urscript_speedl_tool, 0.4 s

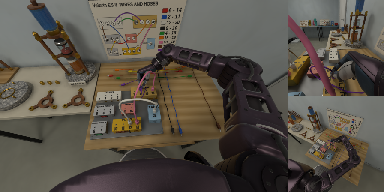R -15 419 331, -20 75 -63, -95 -1 30, 0, tips 14 32 105, 15 43 106, 6 37 57, -9 34 52, -17 33 47. Base. Head -5 57. Camera 517, 0 84 54, 100 0 0

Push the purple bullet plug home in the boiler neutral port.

speedl(in_tool([-0.006, -0.004, 0.007, 0.00, 0.00, 0.00]), a=5)
rq_move(255)
set_thumb([0.000, 0.000, 0.000])
set_index([0.000, 0.000, 0.000])
set_middle([0.000, 0.000, -0.008])
set_ring([0.000, 0.002, -0.008])
set_little([-0.002, 0.001, -0.008])
set_base([0.000, 0.000, 0.000])
set_head([0.00, 0.00])
